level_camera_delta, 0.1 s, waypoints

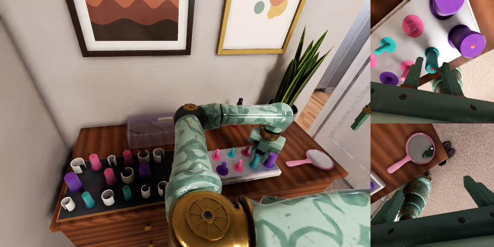R 684 388 483, 0 100 0, 99 0 -10, 110. L 316 545 466, 0 100 0, 83 1 -55, 34. Base. Camera 638, 4 64 77, 100 -6 0

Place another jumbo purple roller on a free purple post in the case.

R500500500 L499479500500500500500 B500500500
